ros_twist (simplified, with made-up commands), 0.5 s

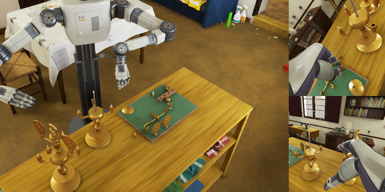R 550 -425 1178, 2 69 -72, 79 44 44, 96, tips 15 -12 123, 21 106 124, 4 106 125, -13 107 122, -28 104 102. L 488 69 1070, 0 0 -100, -98 21 0, 0, tips 15 -37 124, 17 -55 125, 6 -44 65, -10 -41 58, -22 -41 53. Base. Camera 1721 -324 2156, -68 31 -66, 38 93 4

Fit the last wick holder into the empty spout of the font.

right_twist: {linear: {x: 0.000, y: 0.000, z: 0.000}, angular: {x: 0.00, y: 0.00, z: 0.00}}
right_gripper: {position: 0.096}
right_thumb: {thumb_x: 0.000, thumb_y: 0.000, thumb_z: 0.000}
right_index: {index_x: 0.000, index_y: 0.000, index_z: 0.000}
right_middle: {middle_x: 0.000, middle_y: 0.000, middle_z: 0.000}
right_ring: {ring_x: 0.000, ring_y: 0.000, ring_z: 0.000}
right_little: {little_x: 0.000, little_y: 0.000, little_z: 0.000}
left_twist: {linear: {x: 0.044, y: -0.209, z: 0.075}, angular: {x: 0.02, y: -0.01, z: -0.40}}
left_gripper: {position: 0.000}
left_thumb: {thumb_x: 0.000, thumb_y: 0.000, thumb_z: 0.000}
left_index: {index_x: 0.000, index_y: 0.000, index_z: 0.000}
left_middle: {middle_x: 0.000, middle_y: 0.000, middle_z: 0.000}
left_ring: {ring_x: 0.000, ring_y: 0.000, ring_z: 0.000}
left_little: {little_x: 0.000, little_y: 0.000, little_z: 0.000}
cmd_vel: {linear: {x: 0.000, y: 0.000}, angular: {z: 0.000}}
